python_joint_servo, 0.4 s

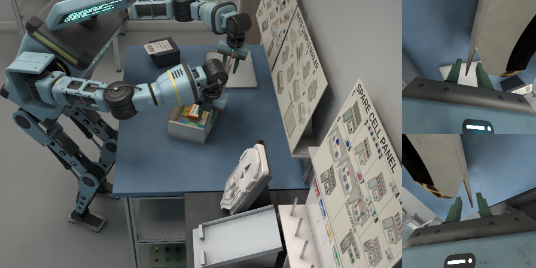R joints 130 13 -82 48 94 -108 -54, 640 -145 182, -10 0 -100, 99 1 -10, 34. L joints 129 16 -80 52 92 -109 -52, 637 163 179, -10 0 -100, -100 -2 10, 34. Torso joints 351. Base. Camera 958 -1286 1318, -20 67 -72, 95 31 3
right.servo_j([2.273, 0.219, -1.437, 0.832, 1.636, -1.882, -0.943])
right.gripper.move(0.034)
left.servo_j([2.247, 0.277, -1.393, 0.900, 1.602, -1.896, -0.904])
left.gripper.move(0.034)
torso.move(0.351)
base.move(0.000, 0.000, 0.000)

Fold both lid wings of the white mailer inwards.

right.servo_j([2.273, 0.219, -1.436, 0.831, 1.636, -1.881, -0.943])
right.gripper.move(0.000)
left.gripper.move(0.003)
